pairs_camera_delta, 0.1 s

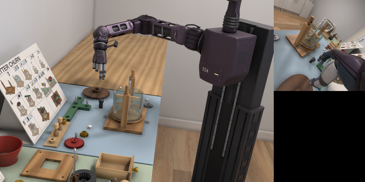R -167 -78 1666, -10 93 37, 12 38 -92, 54, tips 12 6 105, 20 73 105, 5 72 105, -8 33 55, -18 33 50. Base. Camera 710, 10 -92 -38

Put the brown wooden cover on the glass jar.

position x=-19 y=+21 z=+42 rotation rx=+0.7 ry=-0.5 rz=+0.1 thumb thumb_x=+0 thumb_y=+0 thumb_z=+0 index index_x=+0 index_y=+0 index_z=+0 middle middle_x=+0 middle_y=+0 middle_z=+0 ring ring_x=+0 ring_y=+0 ring_z=-1 little little_x=+0 little_y=+0 little_z=-1 | base forward=+0 left=+0 turn_left=+0.0
